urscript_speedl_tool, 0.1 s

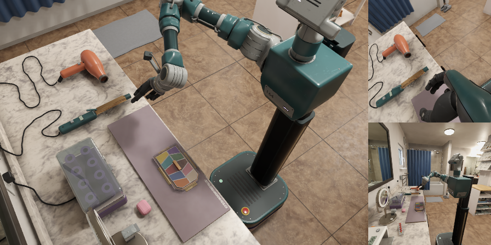R -167 872 712, -75 61 -26, 13 51 85, 40, tips 15 20 124, 24 74 125, 6 74 125, -10 40 66, -22 39 59. Base. Camera 1047, 1 82 57, 100 -1 0

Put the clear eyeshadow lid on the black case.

halt
